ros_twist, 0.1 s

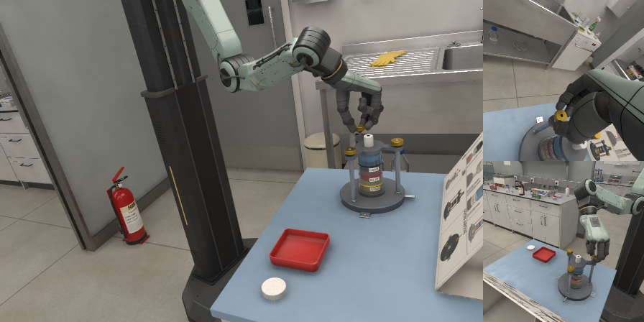R 634 -30 184, 0 0 -100, 50 87 0, 18, tips 19 39 148, 31 77 149, 8 75 149, -14 51 68. Base. Camera 1066 -915 562, -65 65 -40, 75 64 -19

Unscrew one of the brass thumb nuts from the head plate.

twist: {linear: {x: 0.003, y: -0.010, z: 0.059}, angular: {x: 0.00, y: 0.00, z: 0.00}}
gripper: {position: 0.003}
thumb: {thumb_x: 0.009, thumb_y: 0.009, thumb_z: 0.005}
index: {index_x: 0.000, index_y: 0.000, index_z: 0.000}
middle: {middle_x: 0.000, middle_y: 0.000, middle_z: 0.000}
ring: {ring_x: 0.000, ring_y: 0.000, ring_z: 0.000}
cmd_vel: {linear: {x: 0.000, y: 0.000}, angular: {z: 0.00}}
